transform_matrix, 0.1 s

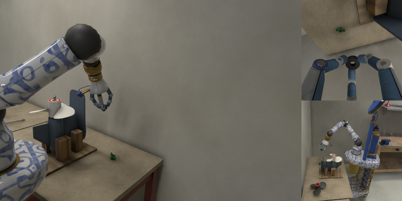R 529 176 282, 34 12 -93, 42 87 26, 26, tips 0 -19 147, 19 12 146, -19 11 146. Base. Camera 35 -729 635, 63 72 -29, 77 -63 9
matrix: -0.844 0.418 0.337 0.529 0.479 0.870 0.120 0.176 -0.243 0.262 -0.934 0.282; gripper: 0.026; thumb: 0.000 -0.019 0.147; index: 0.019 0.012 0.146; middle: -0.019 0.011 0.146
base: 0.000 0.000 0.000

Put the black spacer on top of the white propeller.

matrix: -0.876 0.369 0.312 0.490 0.426 0.894 0.139 0.191 -0.228 0.255 -0.940 0.317; gripper: 0.012; thumb: 0.000 -0.011 0.144; index: 0.010 0.006 0.142; middle: -0.010 0.006 0.142
